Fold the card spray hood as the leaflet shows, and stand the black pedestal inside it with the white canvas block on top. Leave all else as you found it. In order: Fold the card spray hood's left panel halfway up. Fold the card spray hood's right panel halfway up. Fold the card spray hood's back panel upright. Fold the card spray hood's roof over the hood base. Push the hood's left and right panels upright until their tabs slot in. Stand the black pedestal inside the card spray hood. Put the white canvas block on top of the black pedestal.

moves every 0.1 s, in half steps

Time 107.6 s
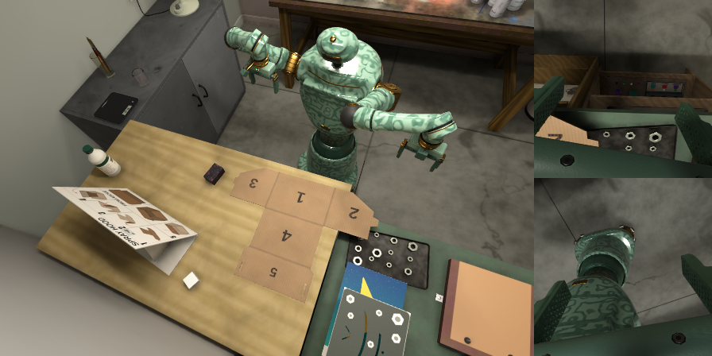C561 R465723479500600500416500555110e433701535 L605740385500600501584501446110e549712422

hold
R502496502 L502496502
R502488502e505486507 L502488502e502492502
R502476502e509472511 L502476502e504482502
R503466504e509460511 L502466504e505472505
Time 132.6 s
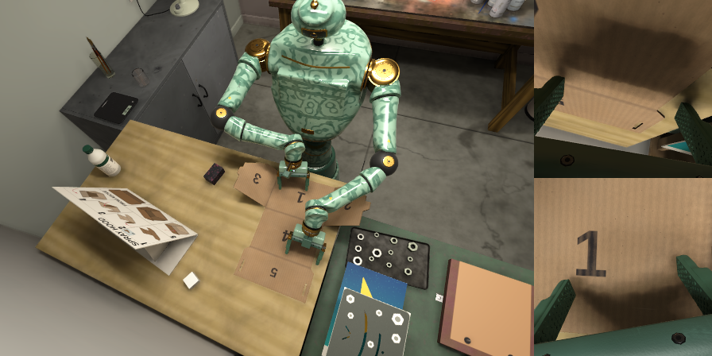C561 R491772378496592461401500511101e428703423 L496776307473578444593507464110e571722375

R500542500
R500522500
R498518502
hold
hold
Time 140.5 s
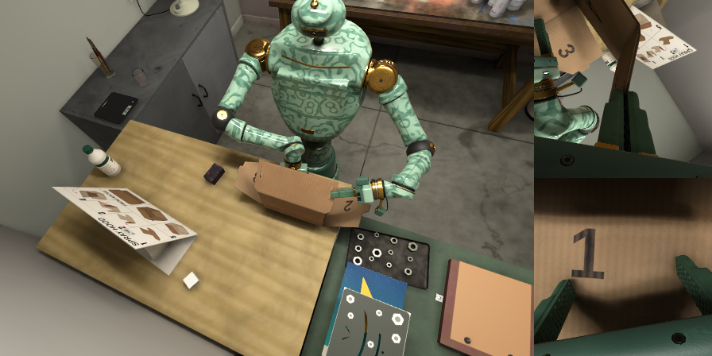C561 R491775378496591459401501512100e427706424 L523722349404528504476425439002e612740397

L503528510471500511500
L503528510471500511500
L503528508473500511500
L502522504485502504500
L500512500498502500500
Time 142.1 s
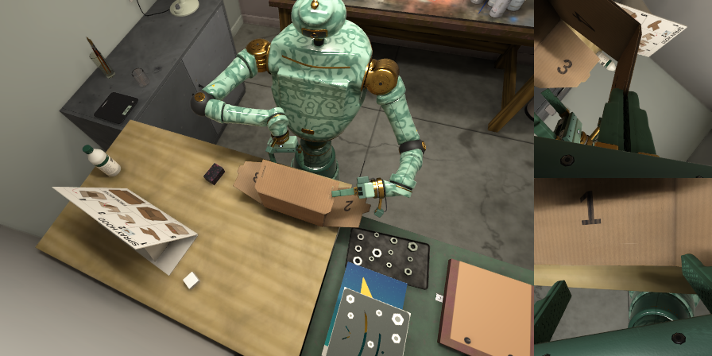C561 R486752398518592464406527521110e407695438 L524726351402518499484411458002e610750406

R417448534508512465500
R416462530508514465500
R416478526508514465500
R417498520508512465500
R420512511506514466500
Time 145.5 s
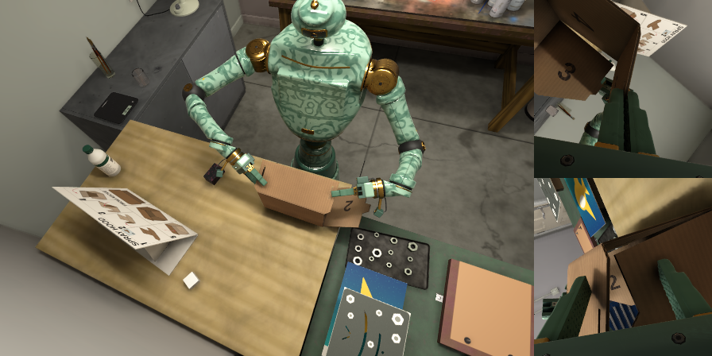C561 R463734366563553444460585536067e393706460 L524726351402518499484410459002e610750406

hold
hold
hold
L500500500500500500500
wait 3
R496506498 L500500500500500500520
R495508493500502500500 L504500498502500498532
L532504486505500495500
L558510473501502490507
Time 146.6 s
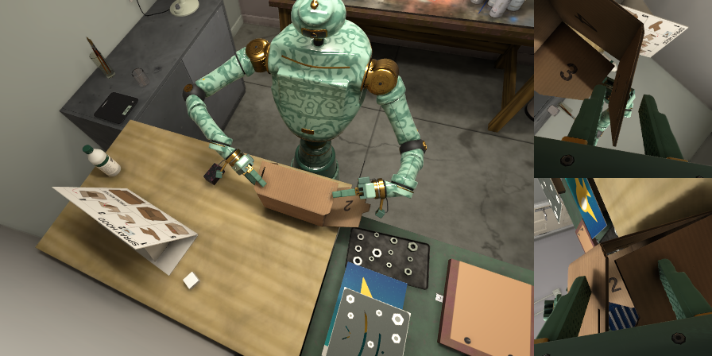C561 R462735365563553443461585536068e393707460 L527726349402520499482411458034e612748406

L556512470492506483500
L542510471485508478507
L528510471483508474500
L521512472481508470506
L521512472481508470500
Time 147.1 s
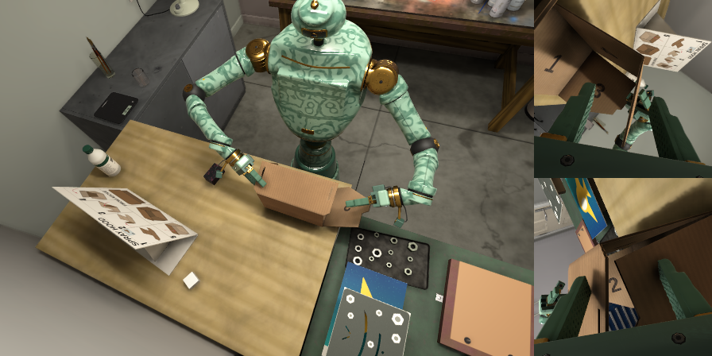C561 R462735365563553443461585536068e393707460 L538730341409541502460413471054e617738399

L523512473481508470507
L523512473481508470500
L523514473481508470507
L521518474481508470500
L517524476483508472518
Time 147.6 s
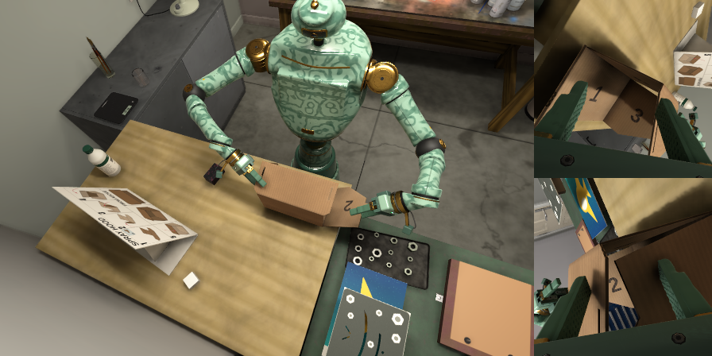C561 R462735365563553443461585536068e393707460 L544734334424565499435424490068e616729391

L506538481489504475500
L493548491492502481522
L475538503497502496500
L462518514499500510500
L453488521499500522500
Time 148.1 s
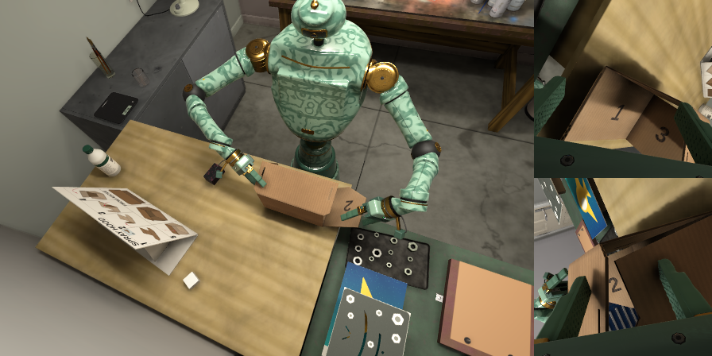C561 R462735365563553443461585536068e393707460 L541743332430572497428430497108e612732391

L447464526498500530500
L438456531498500530500e478536514
L431462534499500528500
L432472530499500522500
L438482527500500516500
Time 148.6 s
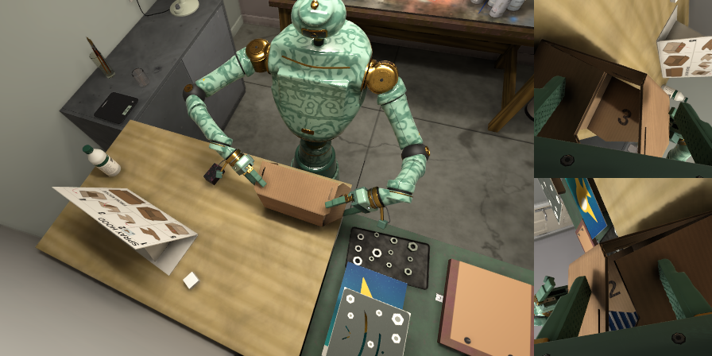C561 R462735365563553443461585536068e393707460 L524734340415552496448415498108e606741394

L455492521501500512500
L472498515499500508500
hold
L496498502
hold
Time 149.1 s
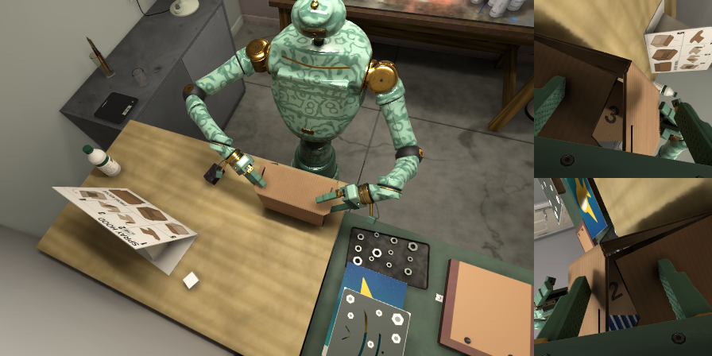C561 R462735365563553443461585536068e393707460 L517733343412547496453412498108e603744395

hold
hold
hold
L500498502
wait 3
R500506504500500502500
R503504508
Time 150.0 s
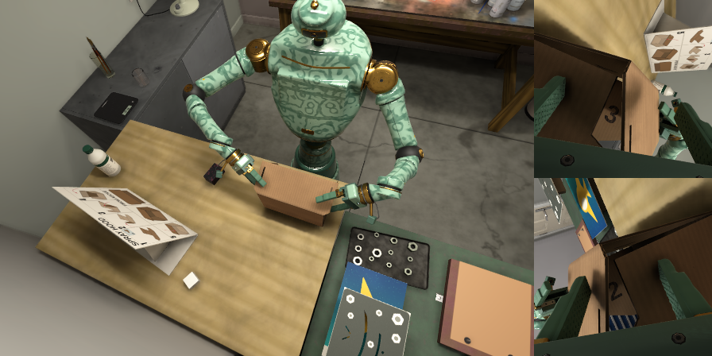C561 R462735366563552443461585535068e393707461 L517733343412547496453412498108e603744395

R505504511500500500500
R505504511498500498500
R505504513
R503504510498500500500 L498500500
R503508506
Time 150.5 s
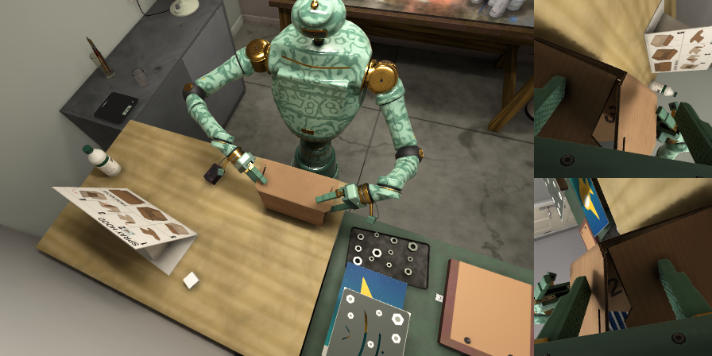C561 R464735368564550441463587534068e392708463 L517733343412547496453412498108e603744395

R502512504
R500510504502500500500 L498498502
L496498503
R500508502 L494498503
L492500503
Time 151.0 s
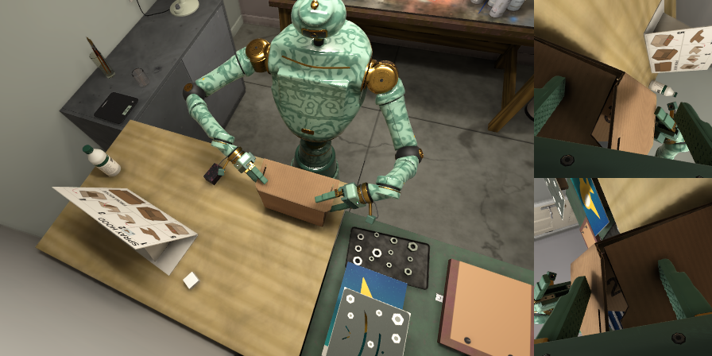C561 R464736368564549441464587533068e392708463 L517732344412547496453412498109e603744394

L492500503
L494500503
L494500503
R500510502 L496500502
R500512502500498500500
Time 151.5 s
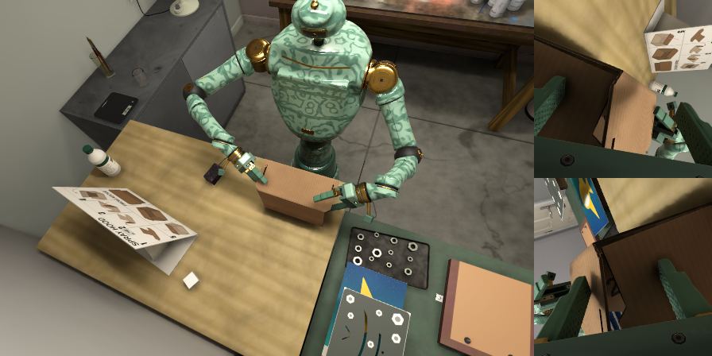C561 R464737368564549441463587533068e392709463 L515732344412547496453412498109e602744394

R502516504 L500500498
R502516504500500500500 L502500498
R502512502498500498500
R500510500497500496500
R500510500495500495500
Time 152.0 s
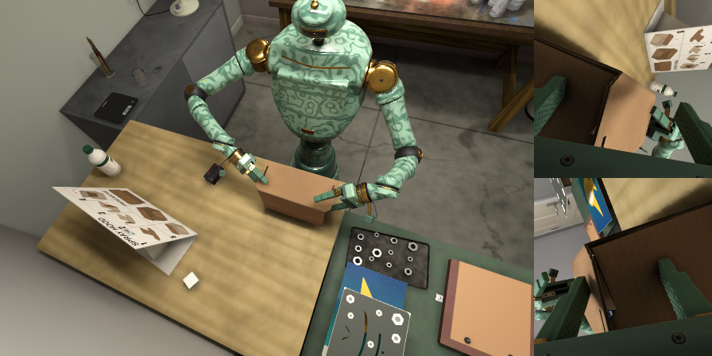C561 R464738369566546440466589531069e392711465 L516732344412547496453412498108e602744394

R500510498495500493500
R502510498495500493500
R502510498495500495500
R502510500495500495500
R502508500
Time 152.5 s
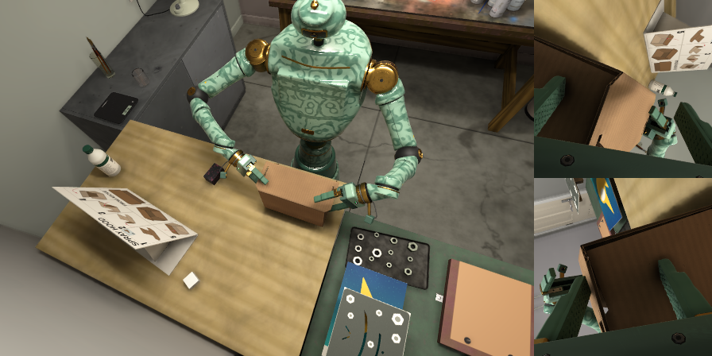C561 R465739368569537438472593525068e393716467 L516733344412547496453412498108e602744394

R502508504504500502500
R501512506507500505500
R500514504
R500516504
hold
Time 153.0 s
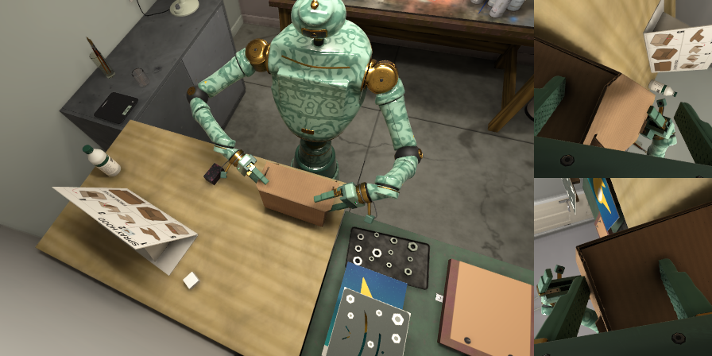C561 R465740369568538438472592526070e393716467 L516732344412547496453412498108e602744394

R500514502503500504507
hold
hold
hold
hold
R493508505503500504510 L509492495
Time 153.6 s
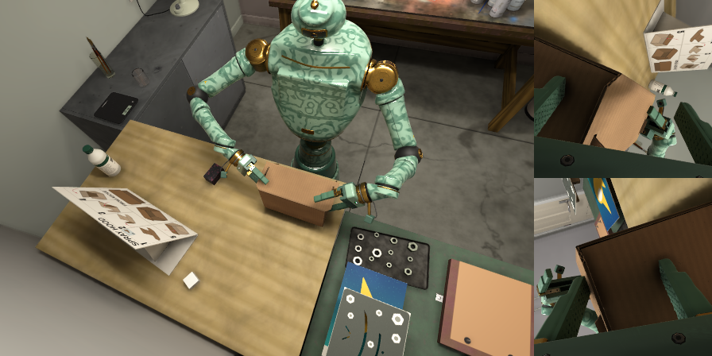C561 R465741369568539438471592527079e393716467 L516732344412547496453412498108e602744394

R483500508503500504508 L519486490
R468486512 L536482486
R453484521 L553484480
R438488527498500502500 L565486476e528484501
R426492529497502506516 L568488474
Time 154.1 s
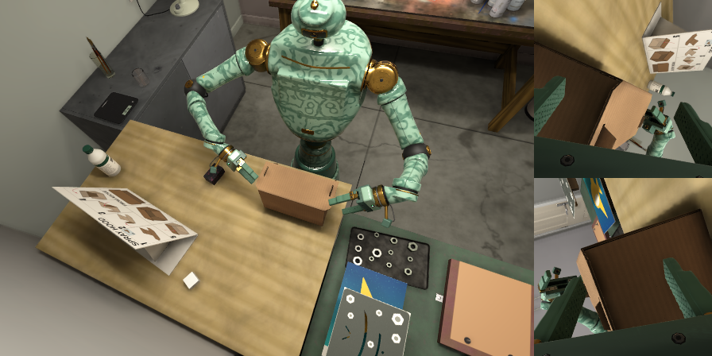C561 R452738374567541438469591527080e390714474 L529729338412547496453412498108e608740394

R422494527494506515500 L553492478
R424498525489508523517 L534494486
R427504521486510533500 L517496494
R429510518485514541500
R438510515487514539500
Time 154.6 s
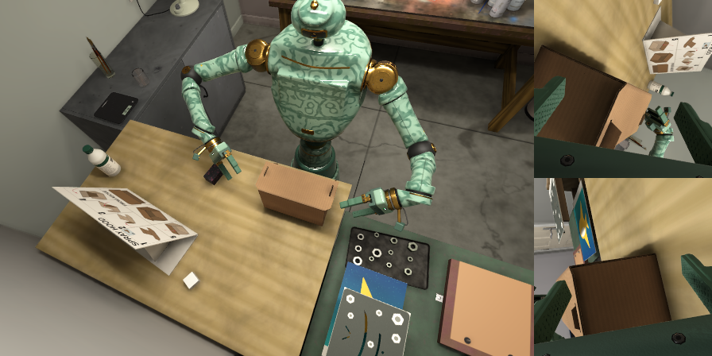C561 R432739380547549427447582521110e387708489 L535727336412547496453412498108e612737394

R448506512490510535500
R463506508493508525500
R475504505496506516500
R487502505499504508500
hold
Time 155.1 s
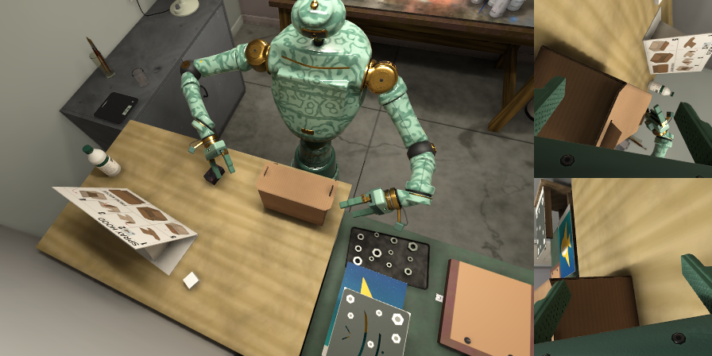C561 R425740382534553422435573521110e386705494 L535727336412547496453412498108e612737394

R500498500
hold
B499500500
B491501503
B477503507
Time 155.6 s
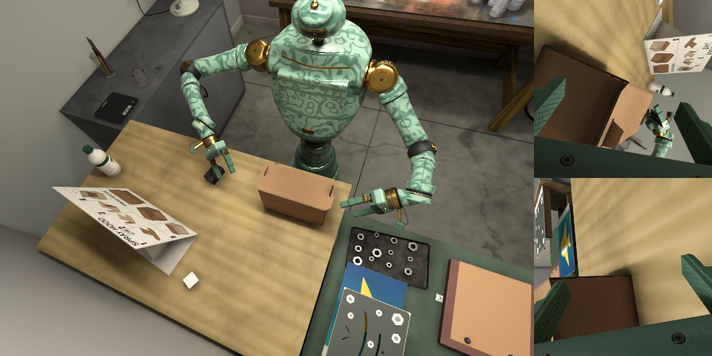C561 R426741382535553423435573521110e387705495 L537728337412548496452412497108e613737395

L505496507500500502500 B463506511
B452507514
B447508515
B448508515
B456506513
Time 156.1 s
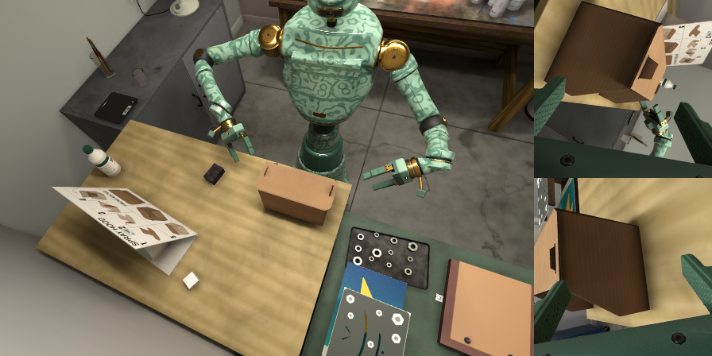C561 R445740402538553424433573517110e398705510 L558727363412547491454412495108e629737422

B468504510
B483503505
hold
hold
hold
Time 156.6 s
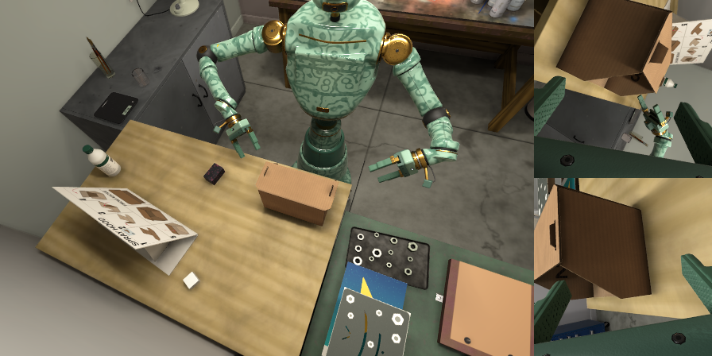C561 R449740405539553425433573516110e402705515 L562728367412547490454412494108e634737432

L500498504
hold
hold
hold
hold
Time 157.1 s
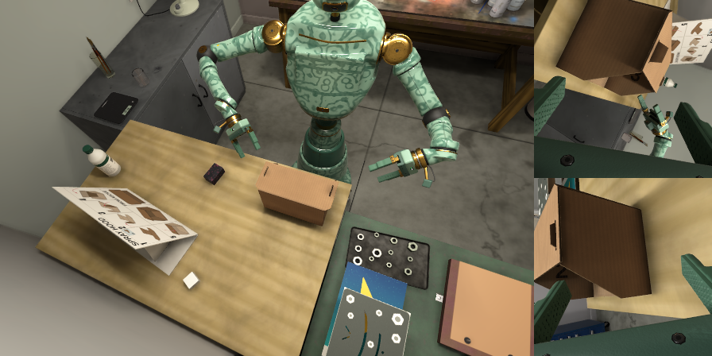C561 R449740406539553425433573516110e402705515 L562728368412547490454412494108e634737432

hold
R496502503500502504500
R466520512499512522500
R433540520501522542500
R419546524504526551500
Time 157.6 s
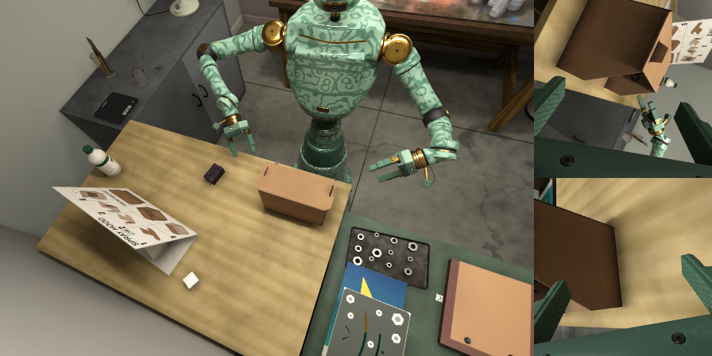C561 R439746409519560422422557524110e402705518 L562728368412547490454412494108e634737432

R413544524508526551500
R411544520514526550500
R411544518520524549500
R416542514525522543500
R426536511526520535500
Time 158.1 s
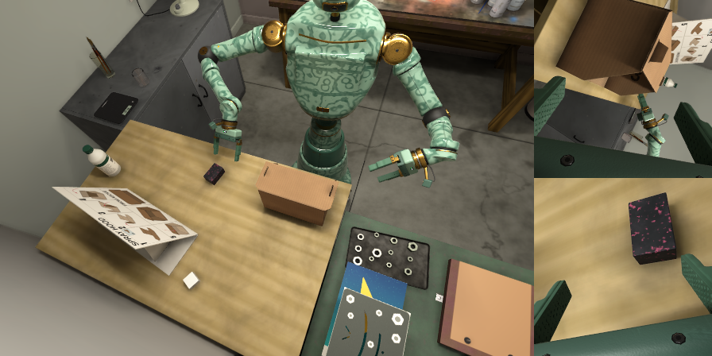C561 R416758413475570434414515548110e402707517 L562728368412547490454412494108e634737432

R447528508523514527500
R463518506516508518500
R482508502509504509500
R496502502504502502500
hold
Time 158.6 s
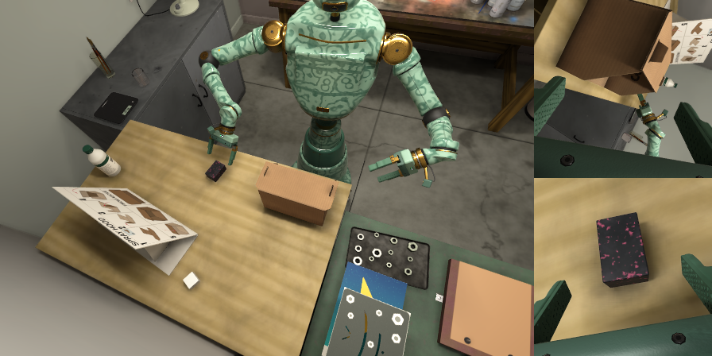C561 R409761414463573443416500554110e403710512 L562727368412547490454412495108e634737432

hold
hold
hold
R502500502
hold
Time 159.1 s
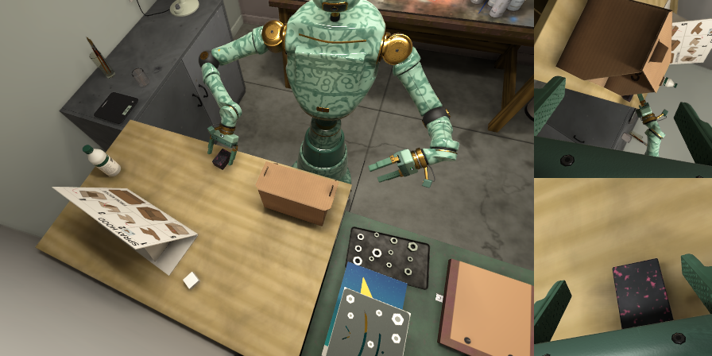C561 R410761414463573443416500554110e403710512 L562728368412547490454412495108e634737432

hold
hold
R503526523500500500482
R505550543500500500467
R502550534
R494540513498500500495
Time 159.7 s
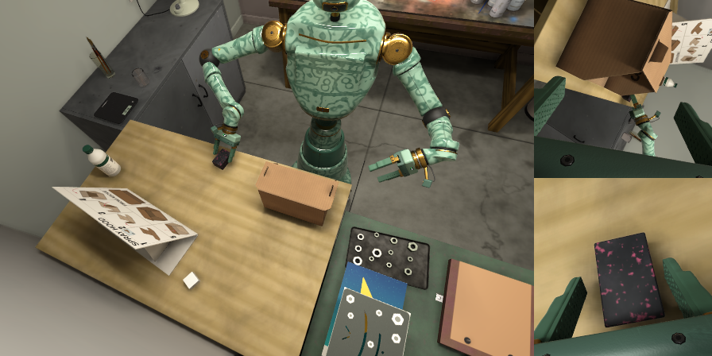C561 R410770420463573443416500554077e403711516 L562727368412547490454412495108e634737432

R493528495
R493514489
R497504494
R498500500
hold
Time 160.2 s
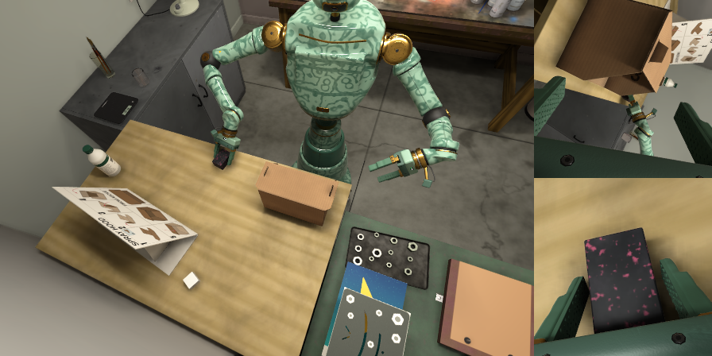C561 R409774419463573442416500554072e404712515 L562727368412547490454412495108e634737432

R500500500500500500474
hold
hold
hold
R502494502
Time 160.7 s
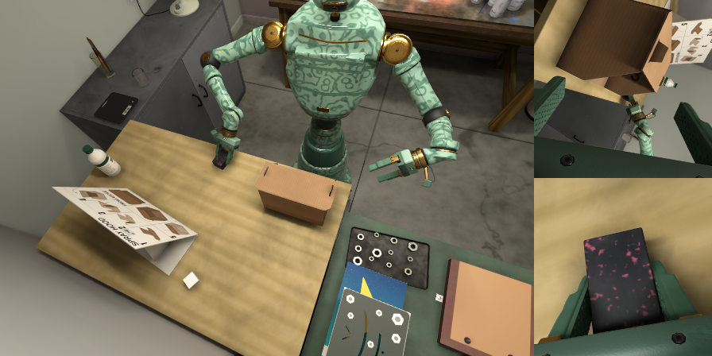C561 R409774419463573442416500554053e404713515 L562728368412547490454412495108e634737432

R507472505
R515448508500500500490
R537444510500498500500e494474503
R559458511500494500500e499490494
R582480508500492500500e502508482
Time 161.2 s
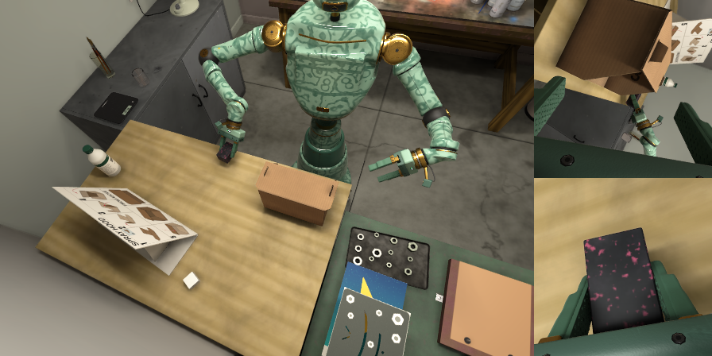C561 R419763421465573441414500552053e403709516 L562727368412547490454412495108e634737432

R598502504500492500500
R607508501500490500500
R611508499500490500500
R613506499500490500500
R613506497500490500500
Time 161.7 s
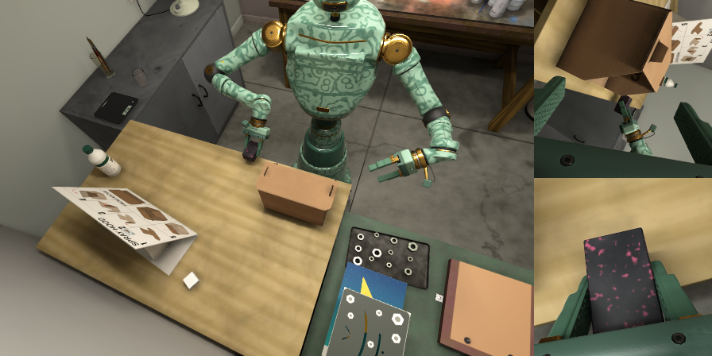C561 R448765421470573439410500544053e407719502 L562728368412547490454412495108e634737432

R611504495500490500500e541546424
R612500493500492500500e552544420
R608498487500492500500e562544421
R605500478500492500500e570544424
R599500464e578536423
